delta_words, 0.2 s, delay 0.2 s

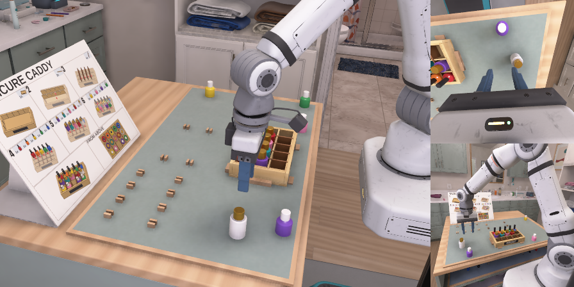R 82 481 702, 0 100 1, -26 1 -97, 42. Base. Camera 601, 2 50 87, 100 -4 0

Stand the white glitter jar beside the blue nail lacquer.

R left 13 down 18 near 41 tipaway 0 B500500500
